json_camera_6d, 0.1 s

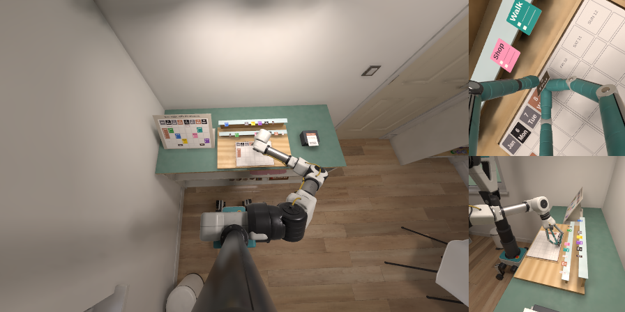R 177 -110 1264, -2 4 100, 4 100 -4, 7, tips 0 -18 200, 5 2 198, -5 2 198. Base. Camera 1193, 0 -38 -93
{"arm": {"position": [0.177, -0.110, 1.264], "rotation": [0.999, -0.036, 0.020, 0.037, 0.998, -0.041], "gripper": 0.007, "thumb": [0.000, -0.018, 0.200], "index": [0.005, 0.002, 0.198], "middle": [-0.005, 0.002, 0.198]}, "base": [0.000, 0.000, 0.000]}

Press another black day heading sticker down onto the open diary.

{"arm": {"position": [0.177, -0.109, 1.265], "rotation": [0.999, -0.045, 0.020, 0.046, 0.998, -0.051], "gripper": 0.005, "thumb": [0.000, -0.019, 0.200], "index": [0.002, 0.001, 0.198], "middle": [-0.003, 0.001, 0.197]}, "base": [0.000, 0.000, 0.000]}
